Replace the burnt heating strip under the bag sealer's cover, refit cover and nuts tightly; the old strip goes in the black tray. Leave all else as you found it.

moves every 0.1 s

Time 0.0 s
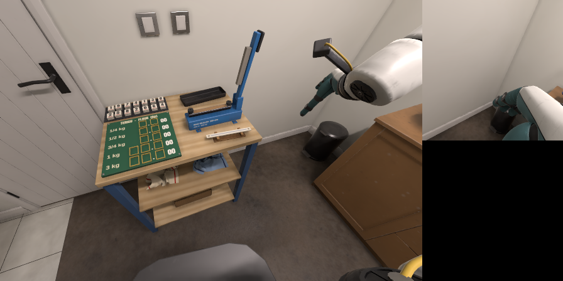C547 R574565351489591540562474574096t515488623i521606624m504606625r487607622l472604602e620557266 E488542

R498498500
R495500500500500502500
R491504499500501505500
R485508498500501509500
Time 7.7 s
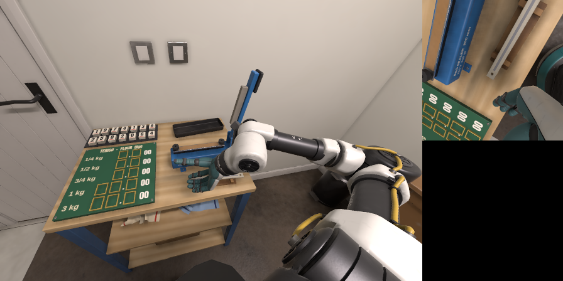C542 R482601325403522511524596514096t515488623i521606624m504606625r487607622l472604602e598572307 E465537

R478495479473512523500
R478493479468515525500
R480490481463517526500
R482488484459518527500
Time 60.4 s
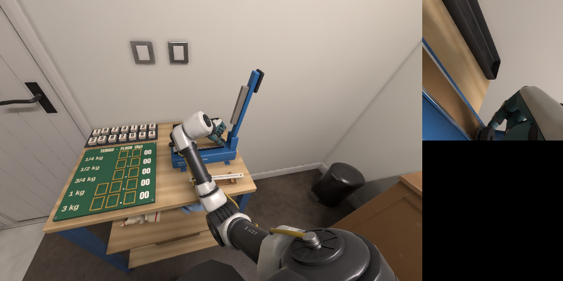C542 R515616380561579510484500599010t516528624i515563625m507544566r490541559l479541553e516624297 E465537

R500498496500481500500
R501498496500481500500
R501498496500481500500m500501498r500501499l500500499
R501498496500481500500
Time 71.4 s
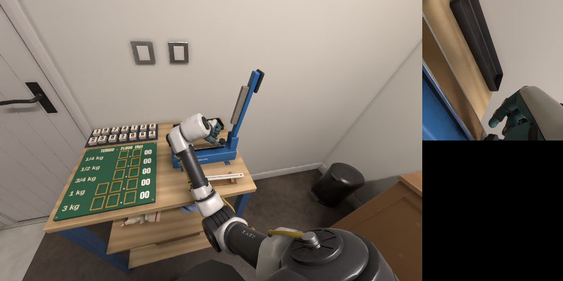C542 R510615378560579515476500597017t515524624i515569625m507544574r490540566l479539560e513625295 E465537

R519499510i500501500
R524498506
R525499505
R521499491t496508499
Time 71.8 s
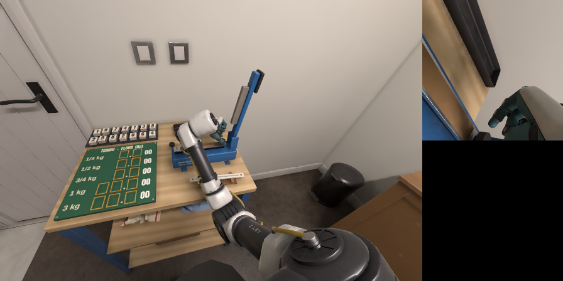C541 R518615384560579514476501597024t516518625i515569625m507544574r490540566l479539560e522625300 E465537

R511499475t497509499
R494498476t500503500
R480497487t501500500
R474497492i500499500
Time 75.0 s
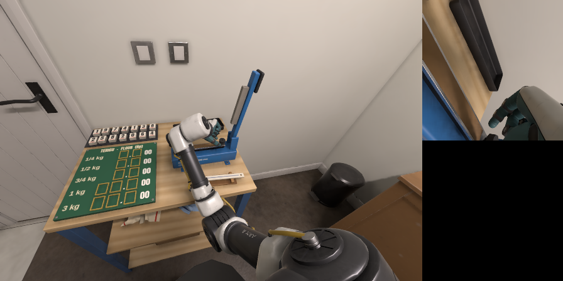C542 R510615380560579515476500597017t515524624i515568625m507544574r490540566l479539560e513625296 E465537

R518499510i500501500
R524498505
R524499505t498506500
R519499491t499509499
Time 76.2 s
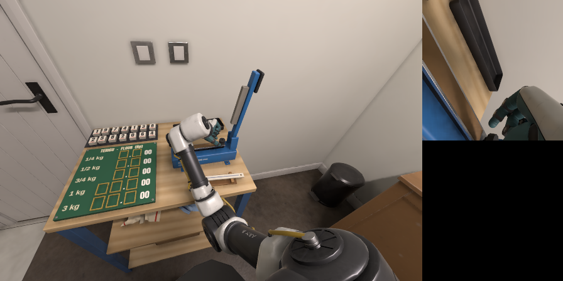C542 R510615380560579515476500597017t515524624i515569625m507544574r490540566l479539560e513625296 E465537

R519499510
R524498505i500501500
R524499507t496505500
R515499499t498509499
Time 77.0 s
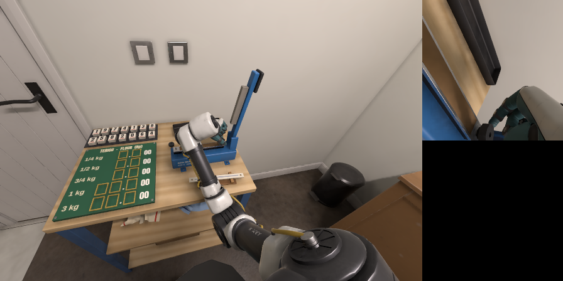C542 R516615380559579515475500597016t515525624i515569625m507544574r490540566l479539560e519626296 E465537

R497498499
hold
hold
R499498498
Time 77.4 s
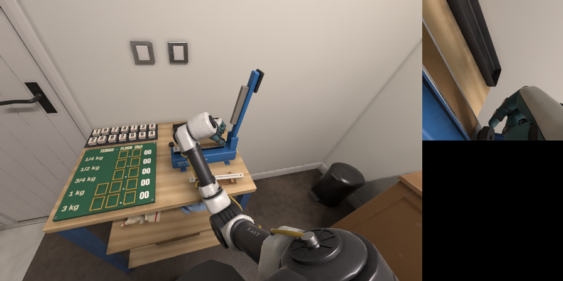C542 R515615380560579515476500597018t515524624i515569625m507544574r490540566l479539560e519626296 E465537

Rt500504500i500497500
R499498498501500499500
Rt500504500i500497500
R500499498t500499500i500496500
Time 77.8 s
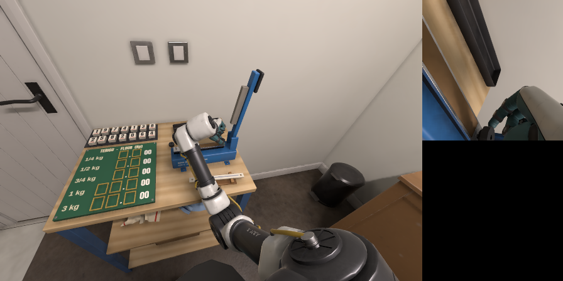C542 R515615379560578515476500597014t515527624i515568625m507544574r490540566l479539560e518626296 E465537

Rt500503499i500497499
Rt501508498i501493498m500500498r500500498l500501498
Rt501512497i501491497m500500497r500500497l501500497
Rm500500497l501501497
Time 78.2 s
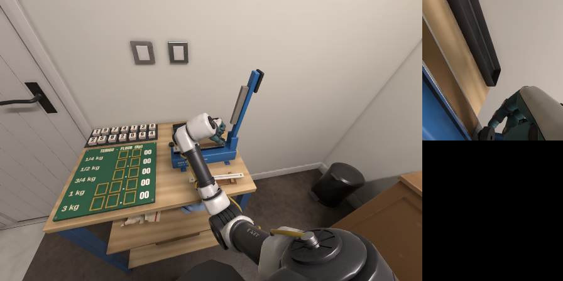C542 R515615379560578515476500597013t515527624i515566625m507544572r490540564l479539558e518626295 E465537

Ri501491498m500500497r500500497l501501497
R500497499m500500497r500500497
R500495499m500500497l500500498
R500492499m500500497r500500497l500500498
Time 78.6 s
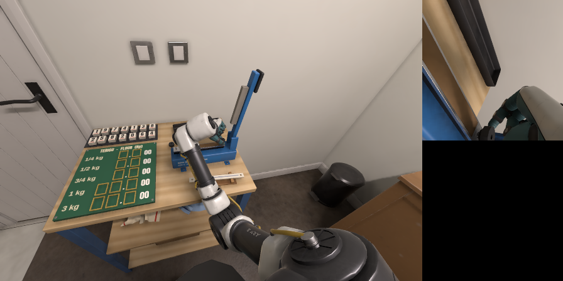C542 R515615379560578515476500597012t515528624i515566625m507544569r490540561l479540555e518626296 E465537

R499488499
R497485501500501500500m500500497r500501497l500501498
R493484506499503500500
R485487513498505500500m500500497r500501498l500501498
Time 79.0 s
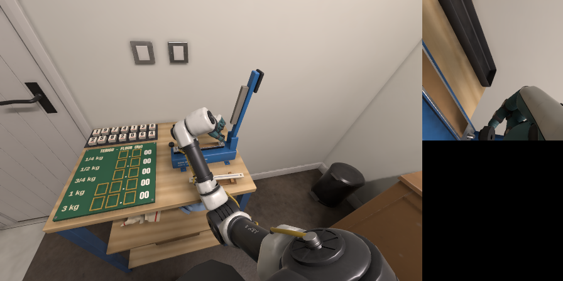C542 R514610381561578514477500597012t515528624i515566625m507544565r490541558l479541552e515623299 E465537

R475491521498506500500
R465497525498508499500
R459503527498509499500t500509498m500501499r500501499
R456510524499510499500
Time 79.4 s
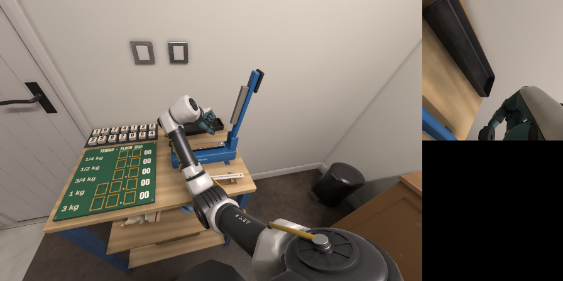C542 R502609390562578504488504599012t515528624i515566625m507544563r490541557l478541551e503613305 E465537

R459516519500509500500
R463524513501509500500r499502499
R469529509502508500500
R475535505502508500500
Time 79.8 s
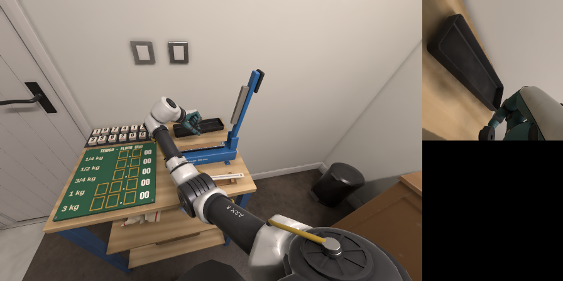C542 R489616395563578497499504600013t515528624i515566625m507545563r490543556l478541551e494603308 E465537

R482537503503508501500
R488535501503507501500
R494529500503505501500
R498521499502503501500
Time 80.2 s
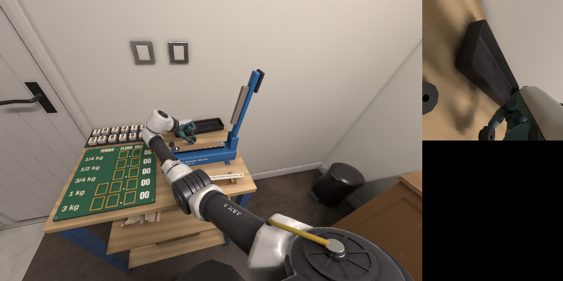C542 R482632397562578493510501599013t515528624i515566625m507545563r490543556l478541551e491600308 E465537

R500514498501502500500
R500507499
R500502499
hold
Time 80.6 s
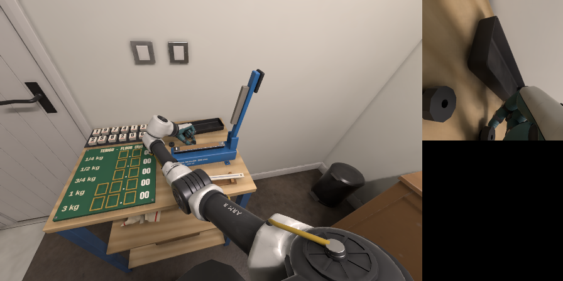C542 R482636397562578493512500599013t515528624i515566625m507545563r490543556l478541551e491600308 E465537

hold
hold
hold
R501499498
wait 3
Rt500505499i501495499
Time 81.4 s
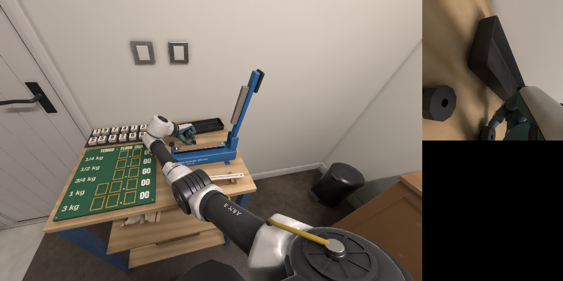C542 R482636397562578493512500599013t515528624i515566625m507545563r490543556l478541551e491600308 E465537

R500498499t500499500i500499500
R500497499t500498500i500502500
R500495499t500496500i500504500
R500491498t500489500i500511500m500499503r500499502l500499502
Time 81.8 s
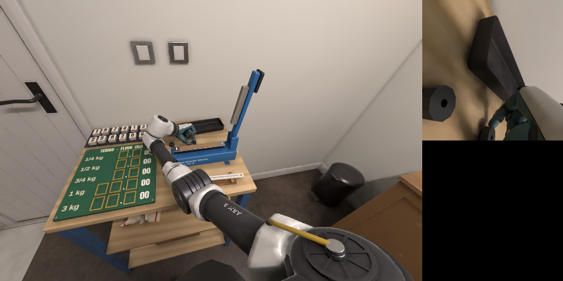C542 R482636397562578493512500599016t514526624i515569625m507545563r490543556l478541551e491600308 E465537

R500485499t500483500i500516500m500499507r501496504l501497503
R500480501500499503500m500498507r500499505l501498505
R500477504500498505500i500507500m499499507r500499503l500499503
R500471507500496508500m499500505r500501505l500500502
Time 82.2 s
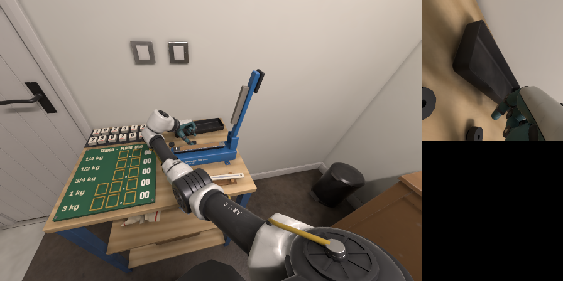C542 R482631398560580493511500599038t514511624i515583625m507543570r490541560l479539555e492600309 E465537

R500466508500495510500l500500502
R501463504500495511500m500501502
R503465498500495510500r500500502l501500502
R505471490499495509500
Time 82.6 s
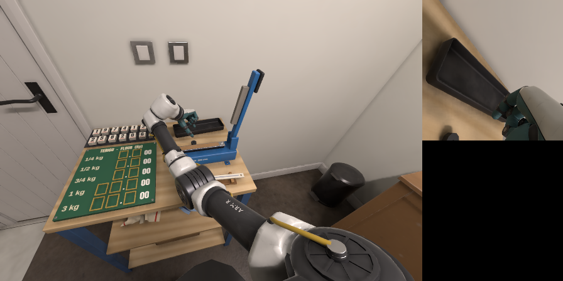C542 R482618400548588497504502600041t514509624i515584625m506544574r490541564l478539557e493599311 E465537

R505478484499495509500r500499501l500500502
R506486478500495509500r500499501
R506493476500495508500l500500501
R506499480499496506500
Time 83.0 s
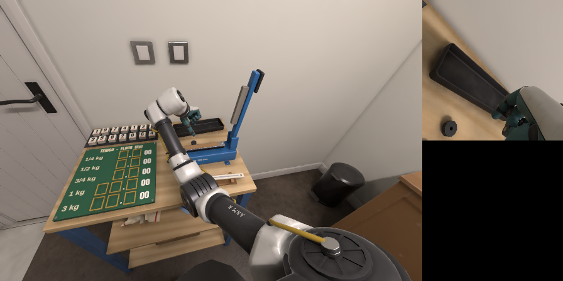C542 R484612393537593499496502600041t514509624i515584625m506544574r490540566l478539559e497606308 E465537

R504503487499497505500
R502503493
hold
hold
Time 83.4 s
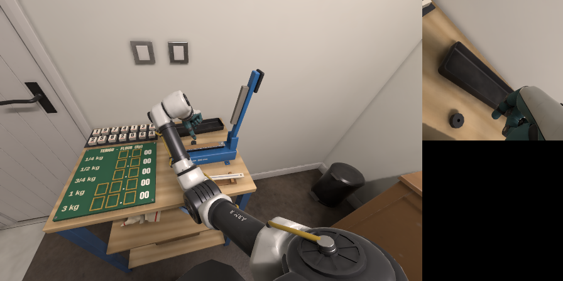C542 R485614390533594499493503600041t514509624i515584625m506544574r490540566l479539559e499609306 E465537

hold
Rt501498501i501503501m500500504
Rt500492501i504510501m499504522
Rt500485500i506517500m499527543
Rt500482498i506517498m500552545
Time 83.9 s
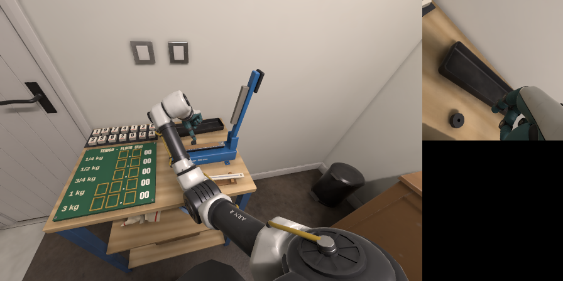C542 R485614390533594499493503600055t515501625i518595626m505548597r490540566l479539559e499609306 E465537

Ri506511498m501556528
Rm501536508
Rm501518500
Rt500499500
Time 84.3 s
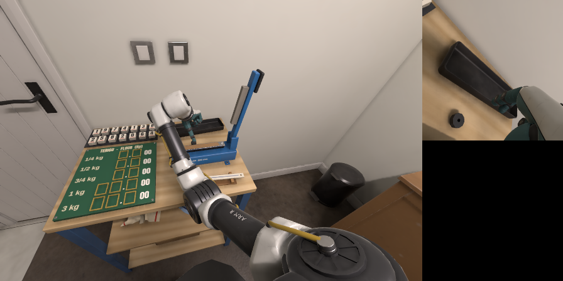C542 R485614390533594499493503600096t515488623i524606624m506604625r490540566l479539559e499609306 E465537

hold
Rt500502501i500498501m500499500
R500495497500499502500t500518502i500485501m500488500
R502490495500498504500t500517501
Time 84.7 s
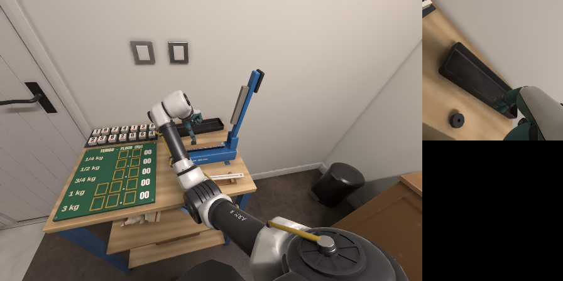C542 R485613390531595499493503600086t515497625i524596626m506600625r490540566l479539559e499609306 E465537

R505485490500497507500i500489500m500488500
R509483483499495510500t500509500i500491500m500488500
R511486476499494512500t500507500i500491500m500488500
R512491473499493513500t500507500i500496500m500494500
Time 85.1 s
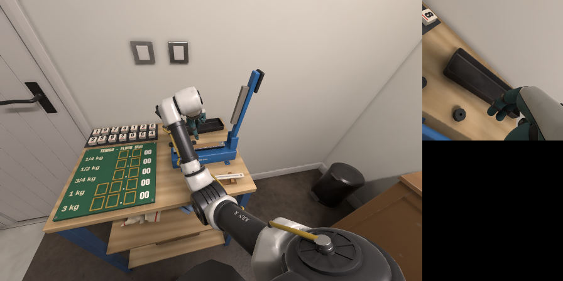C542 R488608383518598500486502599060t515510624i524584626m506585625r490540566l479539559e504612306 E465537

R510499473499493513500i500497500m500495500
R509506476499494512500t500503500m500498500
R506510481499495510500t501506500i499496500m500496500r500500498l500500498
R504510487499496508500t500502500i500499500m500499500r499500500l501500500
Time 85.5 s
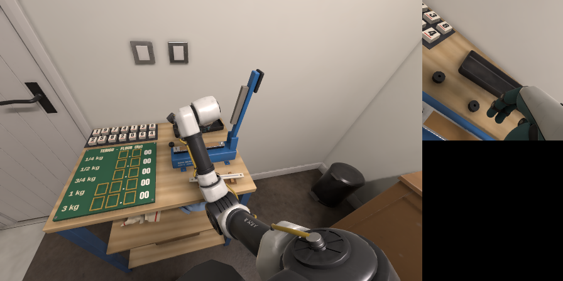C542 R490610375504600500478501598053t515514624i524582626m506582625r490540566l479539559e515620303 E465537

R501507493t500499500i500499500r500500501l500500501
R500503497500499502500r500500501
hold
hold
R500499498t500501500i500499500m500499500
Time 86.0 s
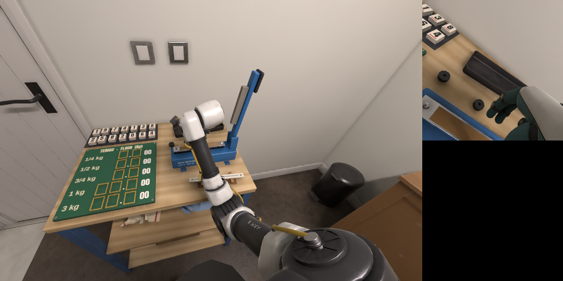C542 R491613374500600500476500597053t515513624i524581626m506581625r490540566l478539560e519622302 E465537

R501505499t500505500i500495500m500495500
R502511499
R503514499t500505500i500494500m500495500
R503513499t500504500i500494500m500495500
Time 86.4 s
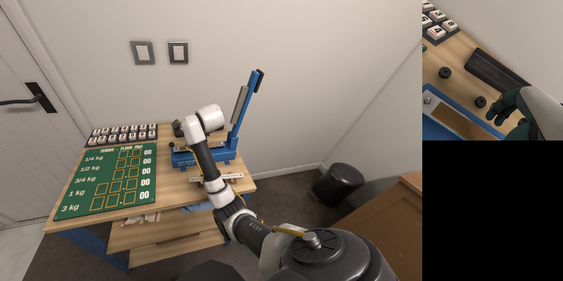C542 R491617374500600500476500597044t515518624i524576626m506577625r490540566l478539560e521624300 E465537

R502507499t500504500i500494500m500495500
Rt500504500i500494500m500495500
Rt500504500i500493500m500495500
Rt500504500i500493500m500495500
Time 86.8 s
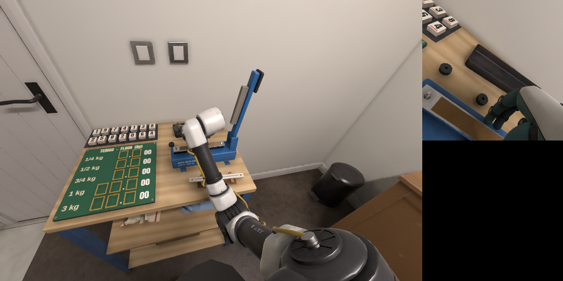C542 R492619374500600500476500597033t515522624i524568626m506570625r490540566l478539560e523625299 E465537

Rt500504500i500493500m500495500
Rt500504500i500493500m500495500
Rt499500500i500498499m500495500
Rm500495500
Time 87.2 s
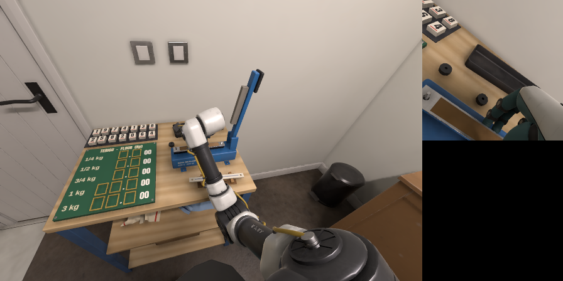C542 R492619374500600500476500597026t515524625i524564627m506565626r490540566l478539560e523625299 E465537

Rt500503500i499495499m500499500
Rt501508499i499493499m500498499r500500499l501500499
Rt501513497i499491498m500496497r500500497l501500497
Rt501514496i499490497m500494497
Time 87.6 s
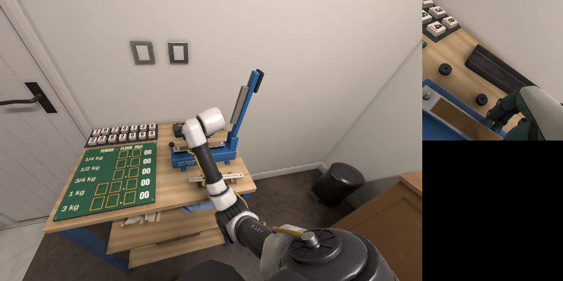C542 R492619374500600500476500597024t515524625i524563626m506564625r490540565l479539559e523625299 E465537

Rr500500497l501500497
Rt501513497r500500497l501501497
R499498499
R499496499m499495498r500500497l500500498
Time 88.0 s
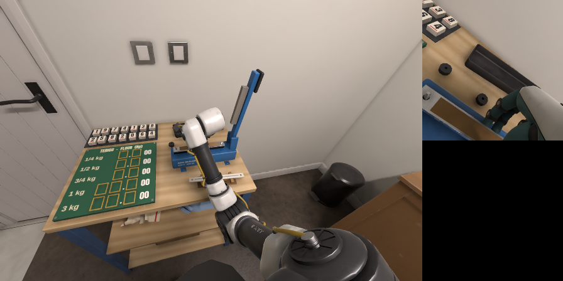C542 R492619374500600500476500597024t515525624i525563626m507563625r490540561l479540555e523625299 E465537

R499493499r500500497l500500498
R500490499
R500487499
R500486499r500501498l500501498
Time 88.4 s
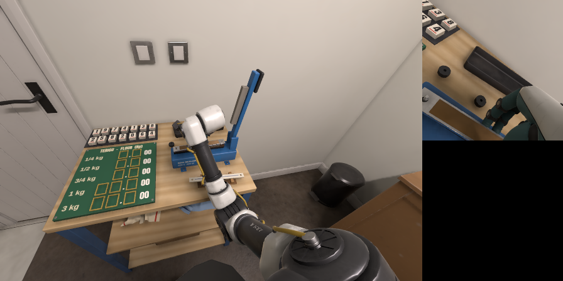C542 R492616374500600500476500597024t515525624i525563626m506563625r490540559l479540553e522624300 E465537

R500488499
R499489499
R500489498r499501499l500501499
R500491498
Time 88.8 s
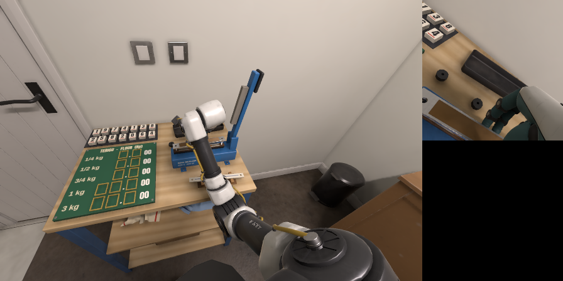C542 R492613374500600500476500597024t515524624i525562626m506563625r491541557l479541551e520622302 E465537

hold
R499497499m500496499r500502499
hold
hold
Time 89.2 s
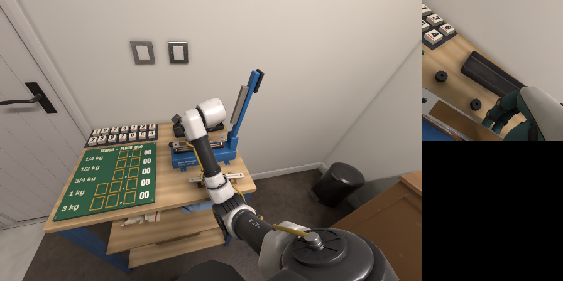C542 R492611374500600500476500597024t515524624i525562626m506564625r490542556l478541551e520622303 E465537

hold
hold
R494498506
R487499514500502500500
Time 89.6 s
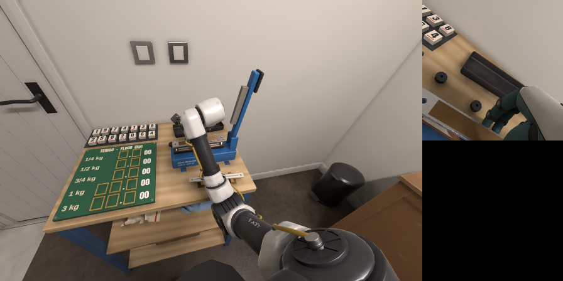C542 R490611376500600500476500597024t514525624i525562626m506564625r490543556l478541551e519621303 E465537

R478503523499503500500
R471509528499504500500
R466518531500504500500t503514497m500495498
R465526531501505500500
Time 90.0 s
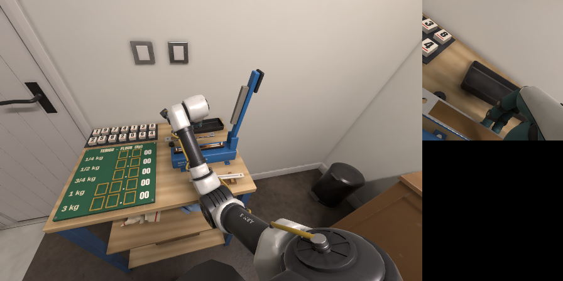C542 R479617387500600498481502598024t515525624i525562626m506564625r490543556l478541551e510616305 E465537

R469532526501505500500
R475533520502504501500
R483529512502503501500
R490524506502503501500
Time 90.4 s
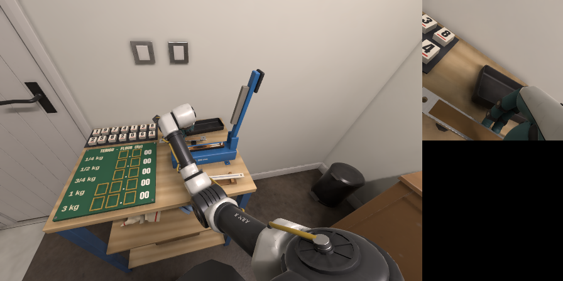C542 R471628395499600499486501599024t515524624i525562626m506563625r490543556l478541551e504613305 E465537

R495517501
R498511499
R500504499
R501500499501500500500
